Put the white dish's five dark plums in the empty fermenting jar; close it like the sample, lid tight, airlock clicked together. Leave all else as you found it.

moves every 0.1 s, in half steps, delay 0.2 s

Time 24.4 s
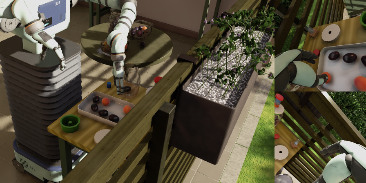C535 R439639484500600500586500450081t513490603i518589604m503590605e344600496 L493700536493598517467482593048t514461603i519399599m503401604e500634622

L489570465477508491500
L494558489485506495500
L498532500
L499510504496500499500e496504499
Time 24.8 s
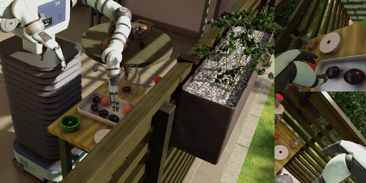C535 R439639484500600500586500450081t513490603i518589604m503590605e344600496 L491715526499600501472498596048t514461603i519399599m503401604e495647618

hold
hold
L500518502500504500500
L502538500500508500500
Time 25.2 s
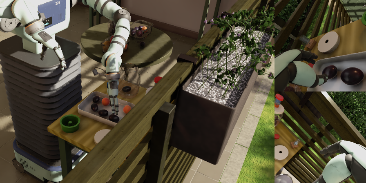C535 R438639484500600500586500450081t513490603i518589604m503590605e344600496 L491717526499600500473500596048t514461603i519399599m503401604e495647618

L502542500500508500500
L502538502
L500530502
L497524504
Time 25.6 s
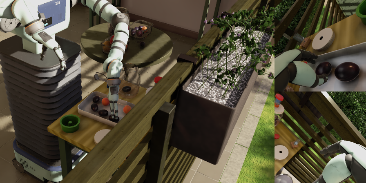C535 R439639484500600500586500450081t513490603i518589604m503590605e344600496 L491726526499600500477500597048t514461603i519399599m503401604e492653617

L497512504
hold
hold
hold
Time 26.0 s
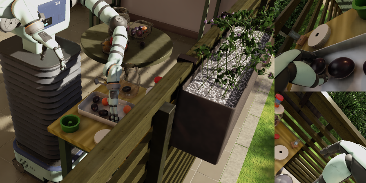C535 R439639484500600500586500450081t513490603i518589604m503590605e344600496 L491729526499600500477500597048t514461603i519399599m503401604e490655616

Li500504502m500509502
Li500508504
Li501508504m500509502
Li500508503m500509501
Li500509503m500509501
Li500509503m500509501
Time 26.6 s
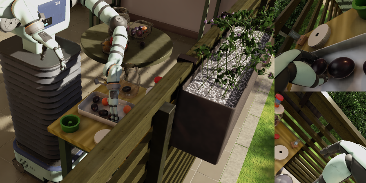C535 R439639484500600500586500450081t513490603i518589604m503590605e344600496 L491729526500600500477500597039t514461603i519407602m503410606e490655616

Li500509502m500509500
Lt499503500i499509502m500509500
Lt498505501i499509502m500509500
Lt497505500i499509501m501509500
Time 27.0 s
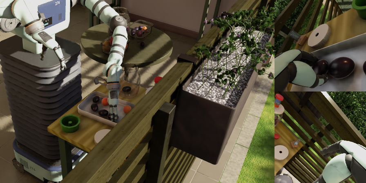C535 R439639484500600500586500450081t513490603i518589604m503590605e344600496 L491729526500600500477500597031t514462603i519418606m503419606e490655616

Lt497501500i499509501m501509500
Lt498496498m501506499
Lt500493498m501503499
hold
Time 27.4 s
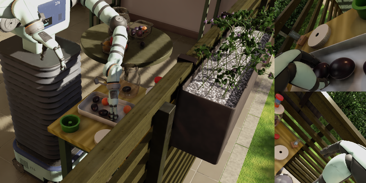C535 R439639484500600500586500450081t513490603i518589604m503590605e344600496 L491729526500600500477500597030t511469604i518427607m504426607e490655616

hold
L500482502
L500462502
L499444504
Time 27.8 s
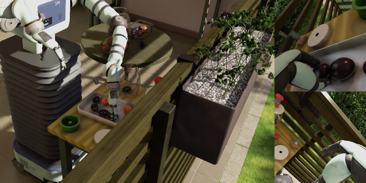C535 R439639484500600500586500450081t513490603i518589604m503590605e344600496 L491729526500600500477500597029t511468604i518427607m504426606e491655617

L500432508502500498500
L503422523506500499500e528444514
L510414539508498502500e533434525
L515416554508498502500e536434540
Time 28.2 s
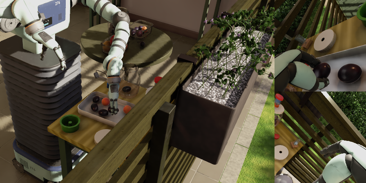C535 R439639484500600500586500450081t513490603i518589604m503590605e344600496 L491717527500600502477499597029t511468604i518427607m504426606e496645619

L519424565508498502500
L521434576510498502500
L524440583510498500500
L524444583508498500500
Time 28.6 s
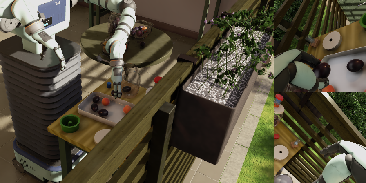C535 R439639484500600500586500450081t513490603i518589604m503590605e344600496 L495700539499600507475493597029t511468604i518427607m504426606e504632631

L523444585508498502500
L525444585510498502500
L525446585510498502500
L525450585510498502500
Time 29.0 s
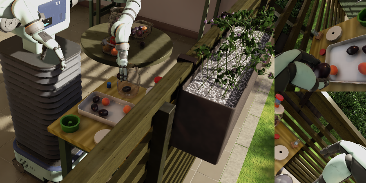C535 R439639484500600500586500450081t513490603i518589604m503590605e344600496 L500688557499599513474487596029t511468604i518427607m504426606e508621647

L525456583510498502500
L521482566510498502500
L511514543508498502500
L506520522
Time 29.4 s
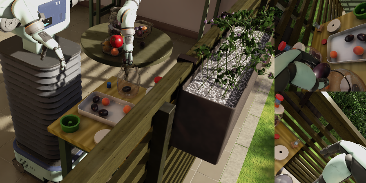C535 R439639484500600500586500450081t513490603i518589604m503590605e344600496 L505679575498598519473481594029t511468604i518427607m504426606e508615662

L502508509504500501500
hold
hold
L498514502
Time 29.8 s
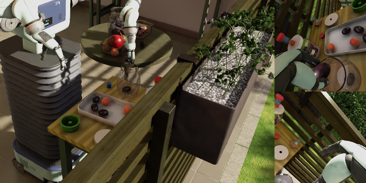C535 R439639484500600500586500450081t513490603i518589604m503590605e344600496 L507682579497597523472477593029t511468604i518427607m504426606e508616663

L498534500
L500540502
L500540502502500500500
L497542504504500501500
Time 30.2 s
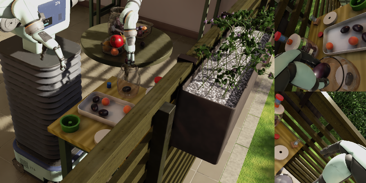C535 R438639484500600500586500450081t513490603i518589604m503590605e344600496 L507687579497597523472477593029t511468604i518427607m504426606e509620662

L497540504504500503500e501516484
L497542505507498506500e502520482
L497544505511498508500e501526476
L499546504514498509500
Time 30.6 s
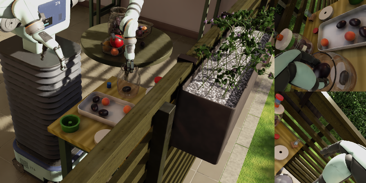C535 R439639484500600500586500450081t513490603i518589604m503590605e344600496 L506697579495596526473474592029t511468604i518427607m504426606e509624659

L500544502514498509500t503496499
L499548504512500509500t504496499m500502500
L499548506511500504500t504496499
L499546506509500504500m499501499
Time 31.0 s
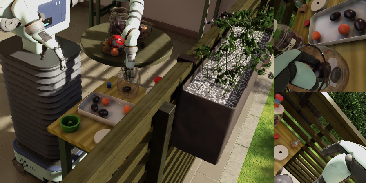C535 R439639484500600500586500450081t513490603i518589604m503590605e344600496 L506708580488592536474462589028t513467604i518428607m504426606e509630652

L499538504507500504500t499496498
L500520502t497495498m500500499
hold
Lt499496499
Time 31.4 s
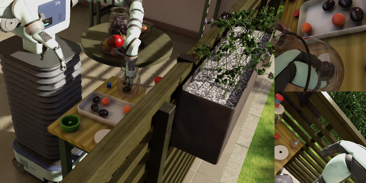C535 R439639484500600500586500450081t513490603i518589604m503590605e344600496 L506718581485589543475455586028t515467604i518428607m503425605e508636649

Lt501496499m500502500
Lt501493498i500497500m500493500
Lt503489497i500493500m500491500
Li500491499m501491500
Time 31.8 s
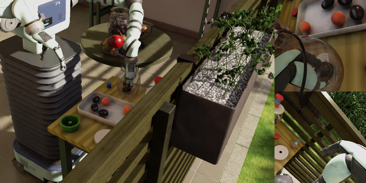C535 R439639484500600500586500450081t513490603i518589604m503590605e344600496 L506718581485589542475455586028t513467604i518427607m504424605e508636649

Li501491498m500491499
Li501491497m500491498
L497498504t501495498i501492497m500492498
Li501492497m500494499
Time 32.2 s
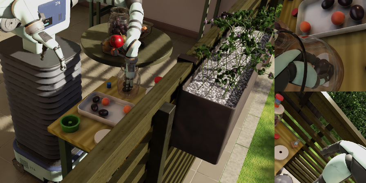C535 R439639484500600500586500450081t513490603i518589604m503590605e344600496 L506718581485589542475455586034t515459602i518414605m504412605e508636649

Li500493497
L500496502i500497498m500498500
Li500497498m500498500
Li499500500m500498500
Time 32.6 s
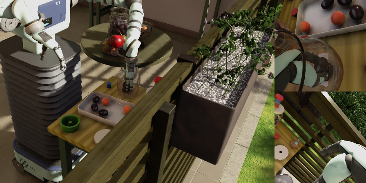C535 R439639484500600500586500450081t513490603i518589604m503590605e344600496 L506718581485589542475455586038t516456601i519405602m504405603e508636649

Li499503502m500498500
Li500503502m500498500
Li500501501m500498500
Lt499505501i501495497m499498500
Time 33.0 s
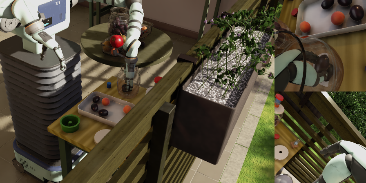C535 R439639484500600500586500450081t513490603i518589604m503590605e344600496 L506718581485589542475455586039t516455600i518405602m504402604e508636649

Lt498507502i501496498
Li501494497
hold
Li500498499
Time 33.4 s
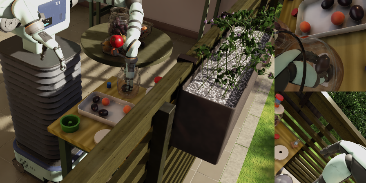C535 R439639484500600500586500450081t513490603i518589604m503590605e344600496 L506718581485589542475455586046t515460602i519401600m503400603e508636649

hold
hold
hold
hold
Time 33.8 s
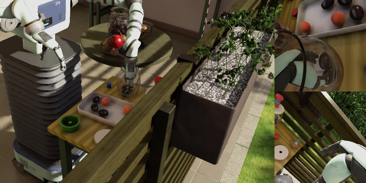C535 R439639484500600500586500450081t513490603i518589604m503590605e344600496 L506718581485589542475455586050t514462602i520398598m503400603e508636649

hold
hold
L499474504506498501500t500502501
L496452507511498504500
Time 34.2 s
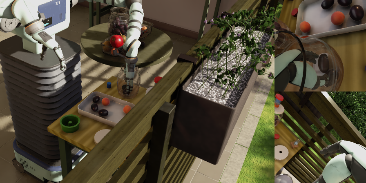C535 R439639484500600500586500450081t513490603i518589604m503590605e344600496 L506718581485589542475455586050t514462602i520398598m503400603e508636649

L494442507513498507500
L497442505515498507500
L497444504517500508500
L497444504519500508500
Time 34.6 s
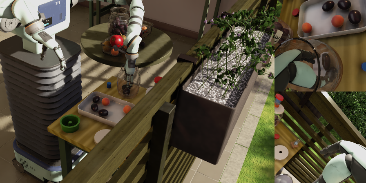C535 R439639484500600500586500450081t513490603i518589604m503590605e344600496 L505708582481585549475448581052t514464603i520398598m503400603e508628647

L497442504519500506500
L497438504517500506500t500499499
R497496504 L497432504513500505500
L497428504512500502500
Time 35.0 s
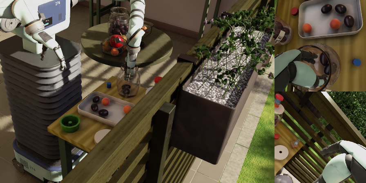C535 R439639484500600500586500450081t513490603i518589604m503590605e344600496 L505696582477576560479435573049t514462603i520398598m503401604e507620642

L497424504t500501501
L494430499498504500500t500502501
L482458480485508495500
L470490457473510492500
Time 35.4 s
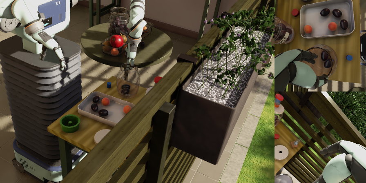C535 R438639484500600500586500450081t513490603i518589604m503590605e344600496 L504680582476572565480431569050t514463603i520398598m503400604e505611642

L464520439469510491500
L458542430469510491500e499534473
L456552427469510491500e497540465
L456554427469510493500e495546464
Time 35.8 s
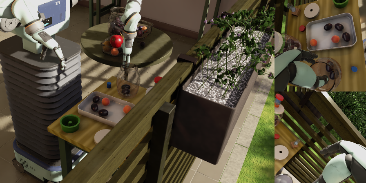C535 R438639484500600500586500450081t513490603i518589604m503590605e344600496 L498681571485584552482446582052t514464603i520398598m503400604e505614639

L456552427467510493500
L456552427467510493500
L456556427468510495500
L458556428468510495500
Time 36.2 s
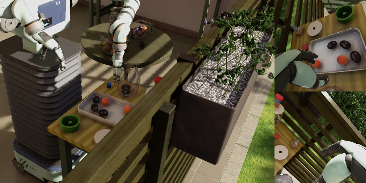C535 R439639484500600500586500450081t513490603i518589604m503590605e344600496 L489693554493595532486468594052t514464603i520398598m503400604e504624630

L464564437466510495500
L471572451466510495500
L481568474476508497500
L491556492484504499500
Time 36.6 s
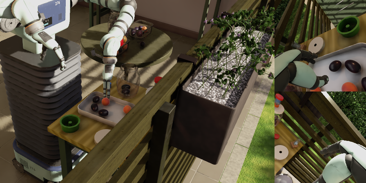C535 R438639484500600500586500450081t513490603i518589604m503590605e344600496 L481706538499600510493490599052t514464603i520398598m503400604e500640624

L498532500
hold
hold
hold
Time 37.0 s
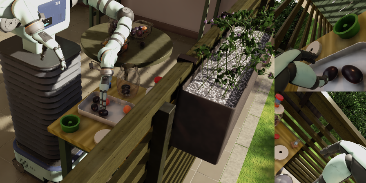C535 R439639484500600500586500450081t513490603i518589604m503590605e344600496 L480717535500600500496500600052t514464603i520398598m503400604e499648625

L502518502500506500500t500499500
L504538501500510500500
L504542501498508500500
L502538502498506500500
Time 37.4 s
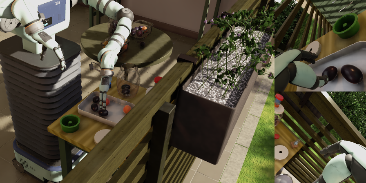C535 R438639484500600500586500450081t513490603i518589604m503590605e344600496 L480720535500600500498500600051t514463603i520398598m503400604e498650624

L500532502
L497526504
L499512504
hold
